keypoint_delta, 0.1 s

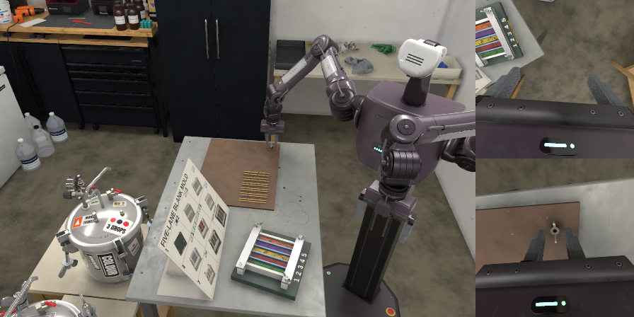R 163 1121 1535, 1 100 1, 99 0 -13, 32. L 370 758 667, 0 100 0, 76 0 -65, 110. Base. Camera 1162, 0 62 78, 100 1 0

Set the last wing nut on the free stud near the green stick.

R501514501499500499499500499 L500500500501500500501500500 B500500500
